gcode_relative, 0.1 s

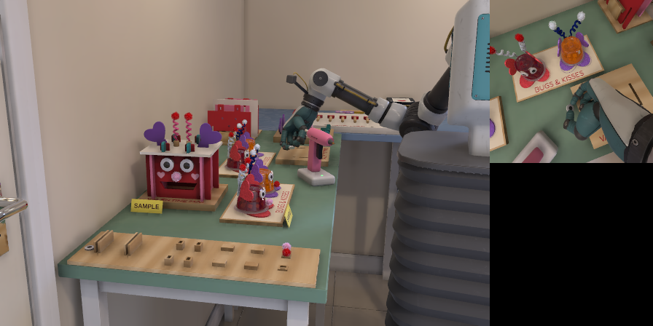R 496 -334 56, -15 65 -74, 76 -41 -51, 5, tips 17 32 107, 18 60 108, 6 44 64, -10 42 57, -22 41 51. Base. Camera 79 1146 434, 35 -90 -27, -93 -36 0

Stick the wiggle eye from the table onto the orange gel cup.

G91 G1 X9.9 Y-4.6 Z5.2 A5.1 B5.3 C-9.9 S0.0
M100 (middle) 0.0 1.1 -1.2
M100 (ring) -0.9 1.0 -1.0
